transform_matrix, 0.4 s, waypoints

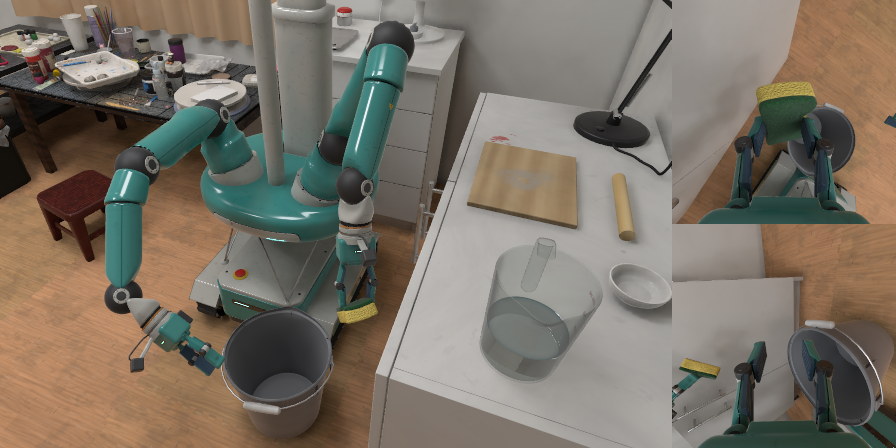R 611 122 407, 1 82 -57, 0 -57 -82, 46. L 445 386 554, 36 17 -92, 53 -85 5, 46. Camera 1038 575 1254, -72 -29 -63, -37 93 0
right matrix: 1.000 -0.003 0.007 0.611 -0.008 -0.575 0.818 0.122 0.002 -0.818 -0.575 0.407; gripper: 0.046
left matrix: 0.771 0.525 0.360 0.445 0.498 -0.850 0.173 0.386 0.397 0.046 -0.917 0.554; gripper: 0.046

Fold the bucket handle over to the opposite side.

right matrix: 1.000 -0.003 0.007 0.611 -0.007 -0.574 0.819 0.121 0.001 -0.819 -0.574 0.369
left matrix: 0.771 0.525 0.360 0.445 0.498 -0.850 0.173 0.387 0.397 0.046 -0.917 0.516; gripper: 0.045
